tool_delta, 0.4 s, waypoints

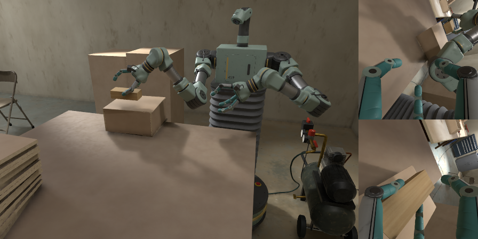R -274 342 1191, -75 65 5, -21 -31 93, 79, tips 0 -42 148, 53 31 147, -33 23 149. L 181 387 1096, -83 53 17, -52 -85 11, 78, tips 0 47 147, 41 -23 147, -41 -24 147. Camera 570, 0 39 92, 100 1 0

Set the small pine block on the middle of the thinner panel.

R450531486500499500485t500506499i500500500m507492498 L500500500500500500499t500500500i500500500m500500500
